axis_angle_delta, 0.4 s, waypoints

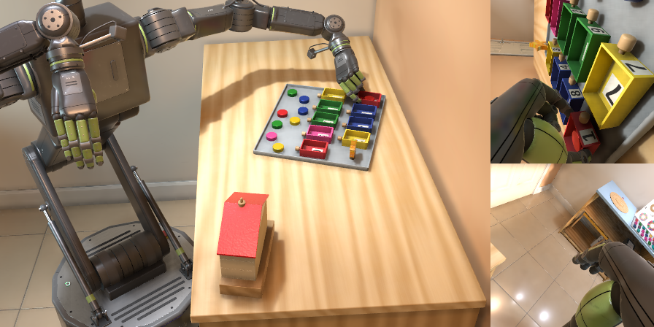R 472 -160 360, -1 0 -100, 94 -34 0, 96, tips 15 -12 123, 21 106 124, 4 106 125, -13 107 122, -28 104 102. L 296 739 34, 53 37 -76, -57 82 -1, 28, tips 16 -17 124, 15 -76 125, 7 -44 68, -9 -40 61, -20 -39 55. Base. Camera 1395 -447 1000, -66 45 -61, 59 81 -4

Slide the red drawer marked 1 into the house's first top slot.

right position: 0.0 -0.1 0.0
left position: 0.7 -5.1 3.7; rotation: -0.21 0.63 0.75 0.6; gripper: 1.3; thumb: 0.2 -2.3 -0.5; index: 0.3 2.3 -0.5; middle: 0.0 0.0 -0.4; ring: 0.0 0.0 -0.2; little: 0.0 -0.1 -0.3
base: 0.0 0.0 0.0
